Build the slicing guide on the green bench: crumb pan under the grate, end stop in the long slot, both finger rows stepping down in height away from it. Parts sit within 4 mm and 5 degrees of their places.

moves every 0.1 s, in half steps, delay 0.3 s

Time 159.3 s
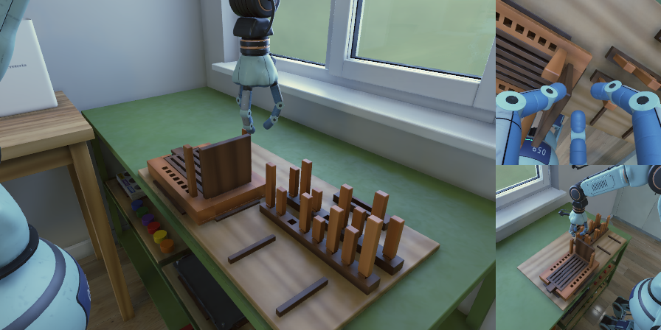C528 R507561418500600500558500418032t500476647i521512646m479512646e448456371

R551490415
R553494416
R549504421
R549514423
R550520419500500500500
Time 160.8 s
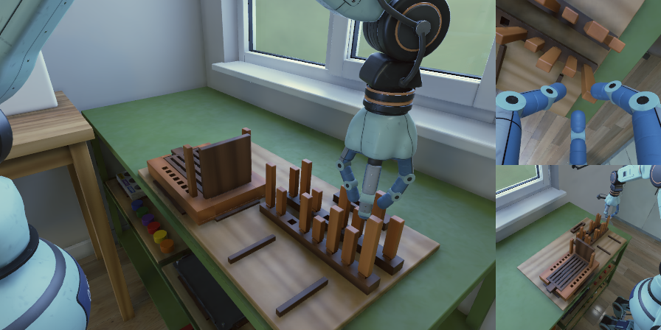C528 R548569353500600502558501418032t500476647i521512646m479512646e470465349

R499518502
hold
R500502500
hold
hold
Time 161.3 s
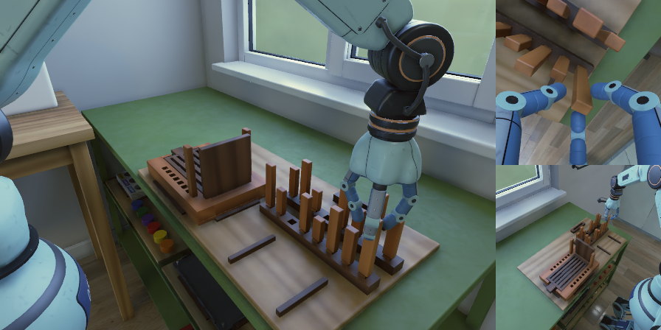C528 R549576351500600501558501418032t500476647i521512646m479512646e474469348

R502496501500498500500t500505500i493496500m508496500
R503494499i491495500
Rt500505500i496498500m504498500
R500500500t500505500i496498500m504498500
Rt500501500i499499500m501499500
Rt500504498i494496497m506497497
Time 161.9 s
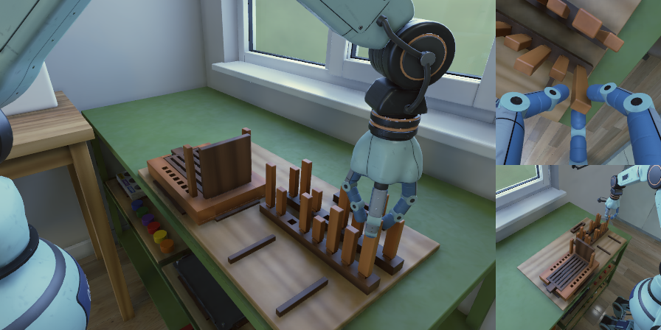C528 R549576351500600501558501419021t500480647i515509647m485509647e474469348

Rm506497497
Rt500504498i494497497m506497497
Rt500503499i494498498
R500490500
R500480500
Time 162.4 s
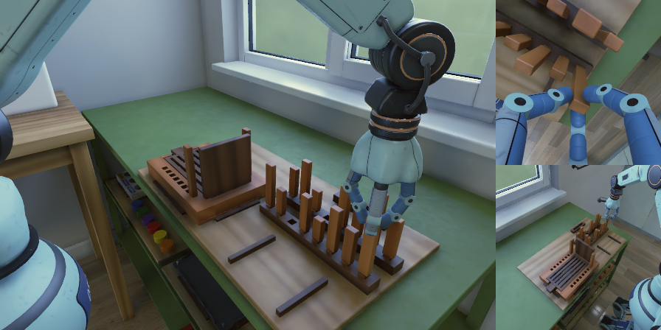C528 R549576351500600501558501419014t500484646i513507646m487507646e474469348

R495468494498500499500
R488456490m506498498
R470446489496500501500
R452440492493500502500
R438442512493500502500
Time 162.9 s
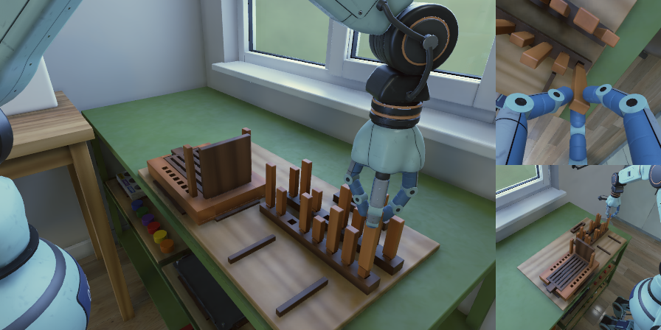C528 R549570350501600500558500419014t500485646i513507646m487507646e472467348

R430444537493502502500
R428450557493502502500
R430458572492500504500
R434464580492500504500
R439468582493500502500
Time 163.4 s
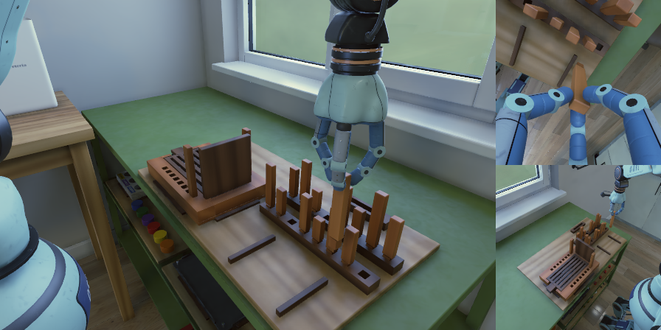C528 R533555354500600495558496419014t500485646i513507646m487507646e457456350

R441470584493500502500
R440470586492500504500
R442468587492500504500
R444470587493500502500
R444470587493500502500
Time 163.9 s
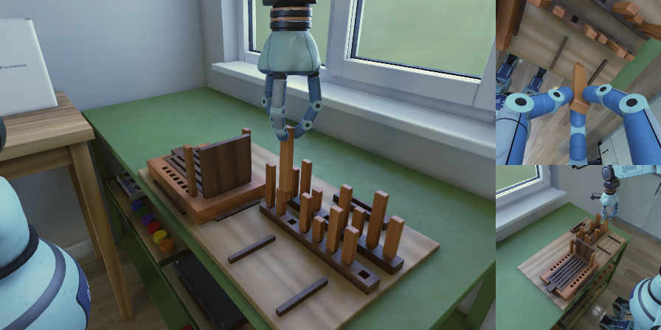C528 R515545376499599487558490419014t500485646i513507646m487507646e443449355

R442470587493502502500
R442474587493502502500
R441478589495500503500
R439482588495500503500
R436490585492500504500
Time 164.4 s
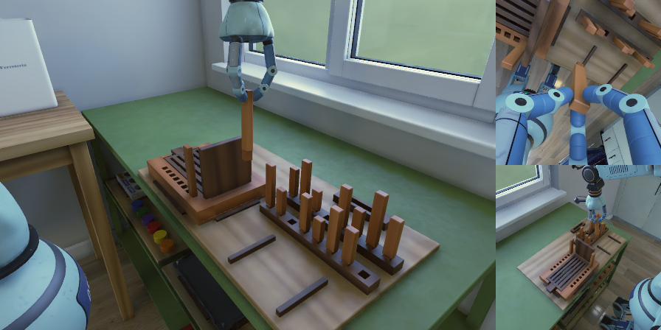C528 R499537399498598480558485420014t500485646i513507646m487507646e436448360

R432508577492500504500
R433528567495500503500
R438554546495502503500
R444576525493502502500
R455588505493500502500
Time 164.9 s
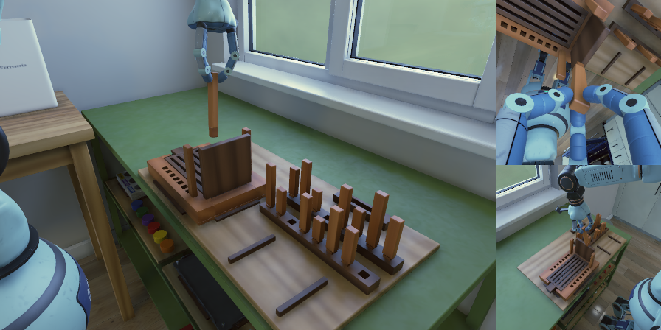C528 R481535422496596473558480421014t500485646i513507646m487507646e435450370

R464590493495500503500
R474578488497500501500
R483564486497500501500
R488546490497500501500
R494530494
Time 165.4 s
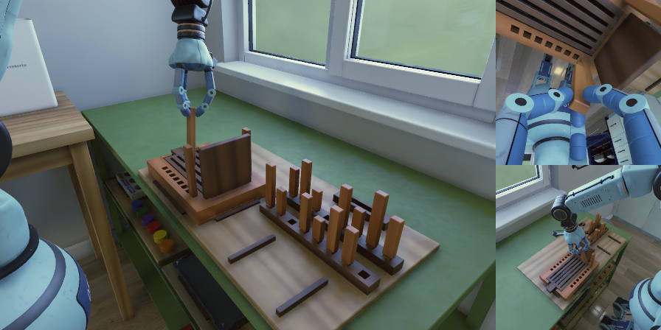C528 R469555426494594467558476422014t500485646i513507646m487507646e436454379

R497514497500500500500t500502499i494498497m507499497
R501504498
hold
R500500500
R501500498t500501500
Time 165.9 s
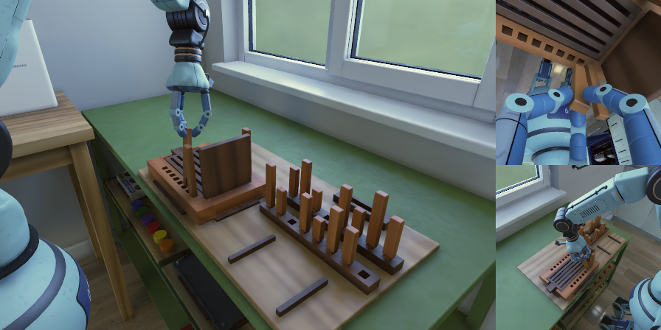C528 R466566423494594465558475423014t500485646i513507646m487507646e438457382

R502506492500502500500
R506512487500504500500
R504512493m506498497
R501510503t500502499
R501506509501500498500
R503502509505500497500
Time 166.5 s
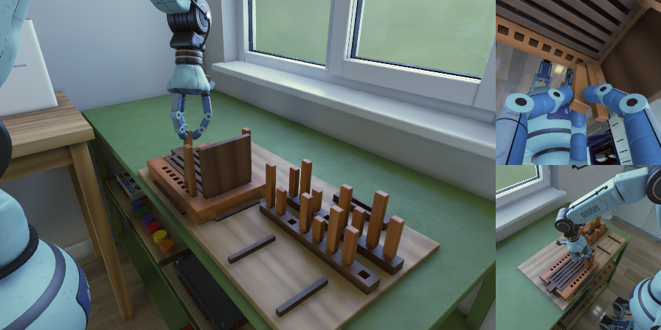C528 R466568422493594465557475422014t500484646i513507646m487507646e438457382

R498500493518500497500
R494498471528500496500i493499498
R493500456533500494500
R491506453535500494500
R491516460528500496500
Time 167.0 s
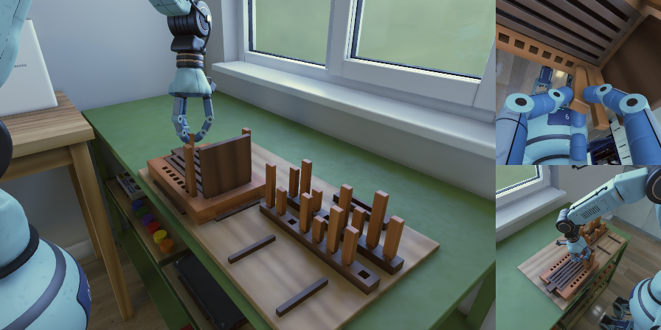C528 R467569422495596471557479420014t500484646i513507646m487507646e438456380

R495524469518500497500
R496516484509500499500
Rm506498498
R501502498t500501500
hold
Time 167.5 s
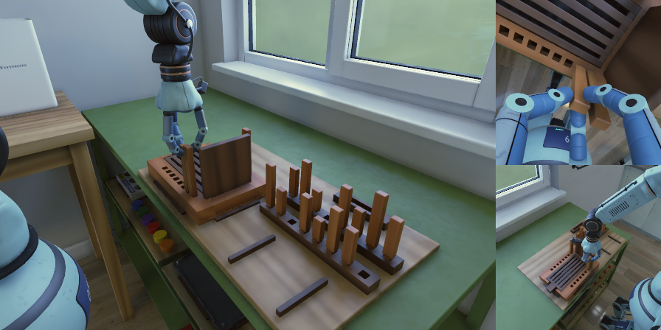C528 R465572412499600497556498417014t500485646i513507646m487507646e431447364

R500502500i495499498m505499498
Rt500500499i498500499m502500499
R500500500t500499500i501501500m499501500
Rt500497500i503502500m497502500
Rt500495500i504503500m496503500
Rt500493500i507505500m493505500
Rt500494500i505504500m495504500
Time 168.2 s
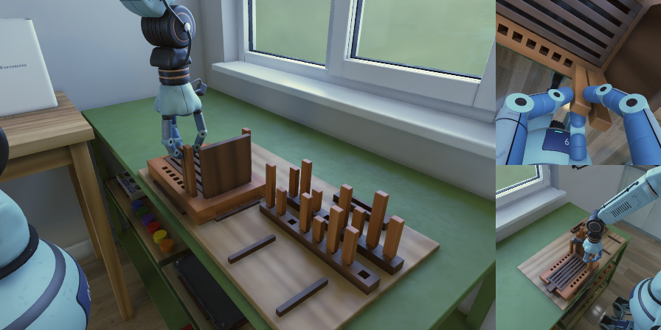C528 R465573412499600499556499417015t500485645i514507646m486507646e431447364

Rt500496501
R500498500
R500488500
R500476500
R503462499
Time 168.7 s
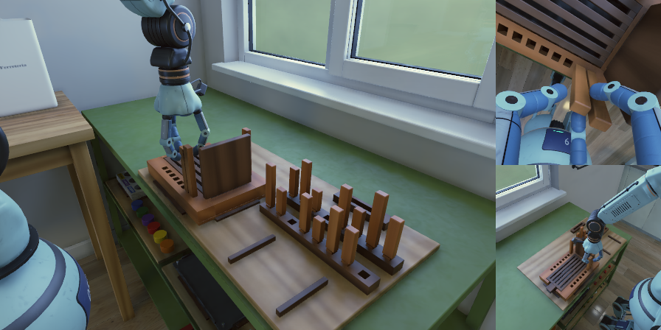C528 R465573412499600498556499417031t500477646i520512646m480512646e431447364

R513454493
R535456481
R558466470
R577478461
R586488458500498500500
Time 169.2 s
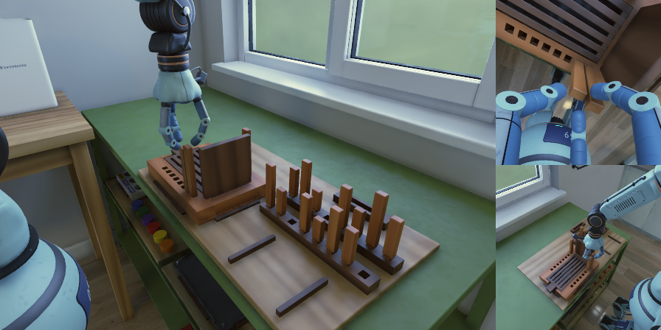C528 R465566411499600499556499417032t500476646i521512646m480512646e428445359

R591494455
R592500453
R591504455501500498500
R588506458
R581508460
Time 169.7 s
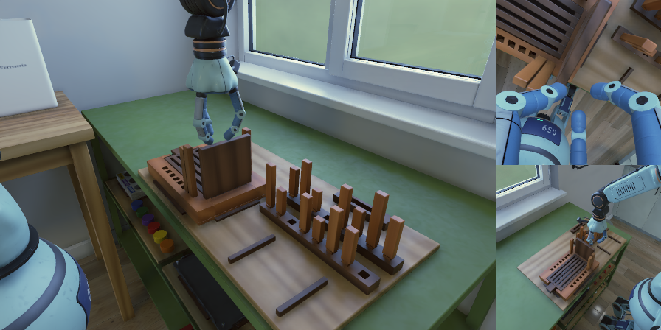C528 R487559401499600500557500418032t500476646i521512646m480512646e432446357

R581512462
R585514463499498497500
R591514461501498498500
R595514458
R592516459
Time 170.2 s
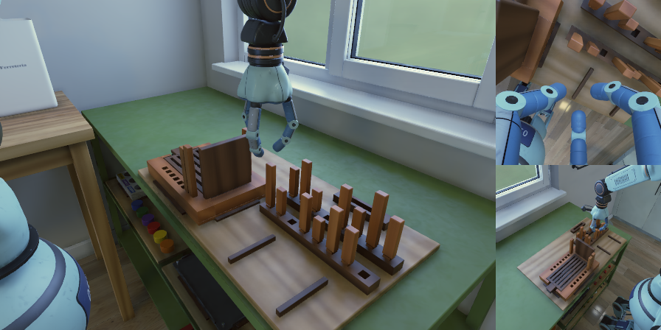C528 R511561389499600500557501418032t500476646i521512646m480512646e445451359

R592516459
R594516460
R590516461501498498500
R580516464
R568516469
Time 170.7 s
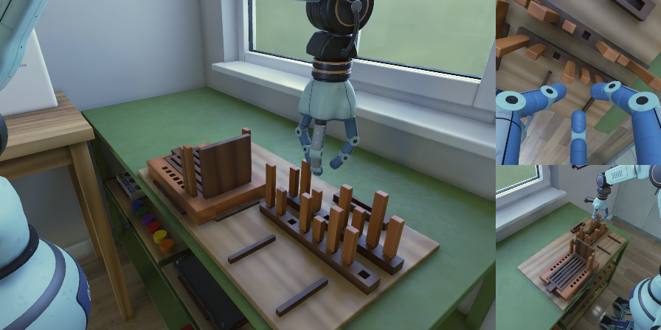C528 R534564379499600501557501418032t500476646i521512646m480512646e463461358

R553520477
R529530488
R511536497
R502530501
R500520500501500498500
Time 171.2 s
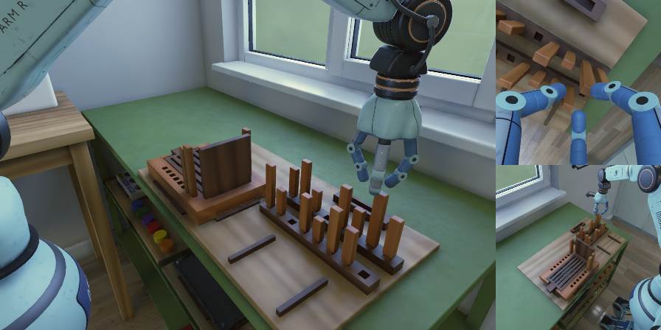C528 R557569369499600501558501419032t500476646i521512646m480512646e478474355

hold
hold
hold
hold
R497498501t500505500i493496500m506496500
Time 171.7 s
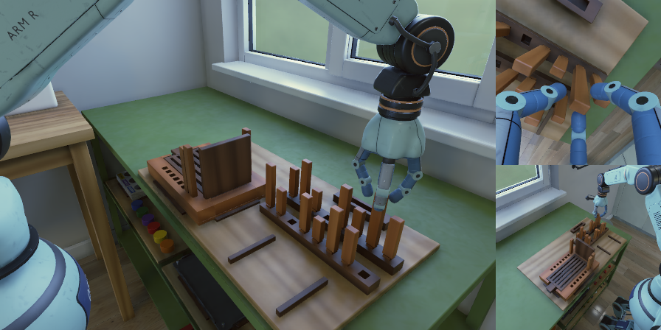C528 R558576368500600501558501419032t500476646i521512646m480512646e480477355

Ri492495500m508495500
Rt500505500i496497500m503498500
R500502500t500505500i496497500m504498500
Rt500505500
Rt500502499i496498498m504498499
Rt500502498i494497497m505497497
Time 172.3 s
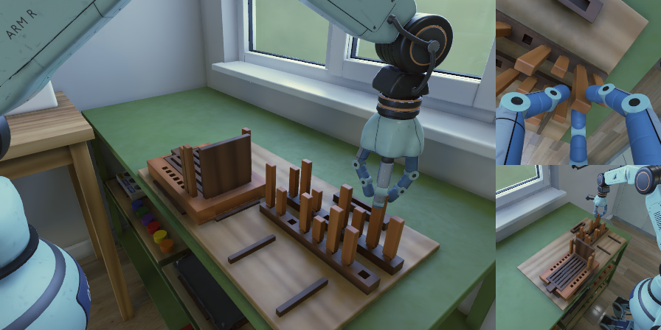C528 R558575369500600501558501419020t500481646i515509647m485509646e480477355

Rt500503498i493496497m507496497
R500498500
R500490500i494498498
R502480501m506498498
R505470504498500499500i493498497
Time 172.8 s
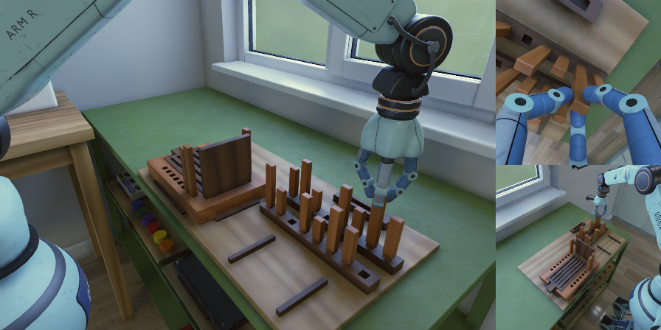C528 R558576369500600501558501419014t500485645i513506646m487507646e480477356

R512464510497500501500
R523460526496500501500
R530462545494500500500
R522466565493500502500
R506472581493500502500
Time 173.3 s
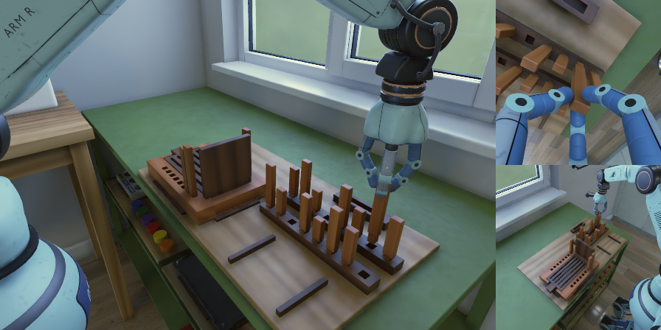C528 R559569370500600500558500419013t500485646i513506646m487507646e479476356

R483480589491500501500
R463488593491500501500
R451492592491500501500
R444496585491500501500
R439498582491500501500
